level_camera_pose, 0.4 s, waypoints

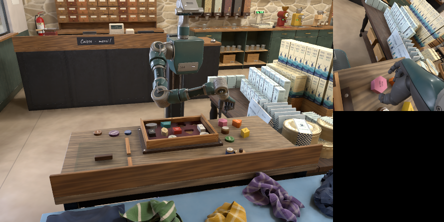R 331 621 1385, -1 100 0, 62 1 79, 41, tips 15 8 124, 15 85 125, 6 44 74, -10 40 66, -21 39 60. Base. Camera 699, 0 40 92, 100 -1 0
R583655596499600500562501579041t500500500i500500500m500500500r500500500l500500500 B500500500

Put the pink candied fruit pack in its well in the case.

R584657597500600499562501579041m500500499r500500499l500500499
